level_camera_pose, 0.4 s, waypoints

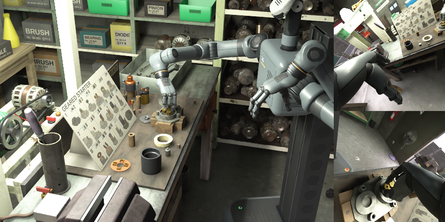R 7 944 1693, -2 100 -9, 34 -7 -94, 5, tips 16 31 123, 25 60 125, 6 45 63, -14 43 56. L 330 672 1193, 0 100 -1, 100 0 8, 96, tips 17 13 122, 29 -106 123, 6 -107 125, -18 -107 121. Base. Camera 1848, 0 49 87, 100 1 0
R502736673498600491534493406005t500500500i500500500m500500500r500500500 L582668548500600499600500508096t500500500i500500500m500500500r500500500 B500500500

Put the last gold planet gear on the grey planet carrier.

R502737673498600491534493406000t503511497i499491497
